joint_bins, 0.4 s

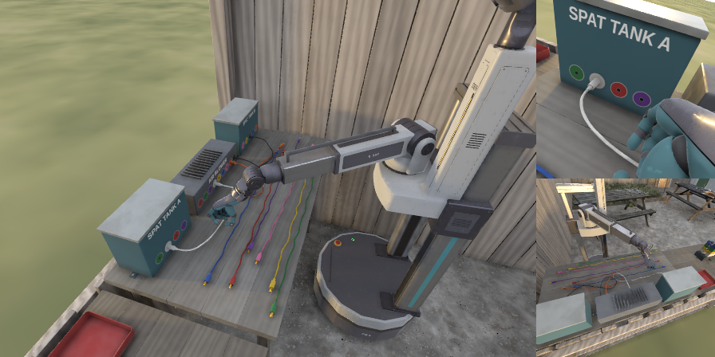R joints -29 84 181 -2 -44 42, 728 411 90, -4 41 -91, 100 -6 -6, 10, tips 18 27 104, 18 69 105, 6 36 87, -8 31 78, -18 32 70. Torso joints 662. Base. Camera 417 1093 902, 15 -77 -62, -98 -21 2

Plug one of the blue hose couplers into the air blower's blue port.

103 123 168 105 130 164 29 128 128 128 128 128 128 128 128 128 128 128 128 128 128 128 128 128 128 128
